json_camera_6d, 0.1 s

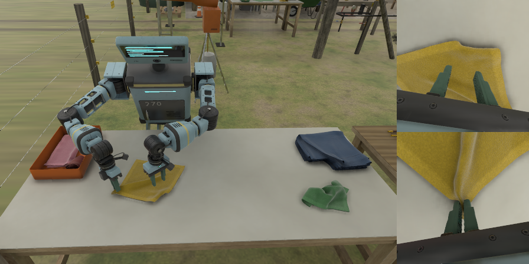R -379 262 1164, 17 89 43, 73 18 -66, 6. L -185 226 1164, -1 82 57, -75 38 -55, 42. Base. Camera 931, 1 -81 -58
{"right": {"position": [-0.379, 0.262, 1.164], "rotation": [0.665, -0.424, 0.615, 0.727, 0.177, -0.663], "gripper": 0.006}, "left": {"position": [-0.185, 0.226, 1.164], "rotation": [0.666, 0.432, -0.608, -0.746, 0.376, -0.550], "gripper": 0.042}, "base": [0.000, 0.000, 0.000]}

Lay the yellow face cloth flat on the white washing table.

{"right": {"position": [-0.379, 0.262, 1.164], "rotation": [0.665, -0.424, 0.615, 0.727, 0.177, -0.664], "gripper": 0.007}, "left": {"position": [-0.192, 0.246, 1.180], "rotation": [0.683, 0.432, -0.589, -0.730, 0.390, -0.561], "gripper": 0.042}, "base": [0.000, 0.000, 0.000]}
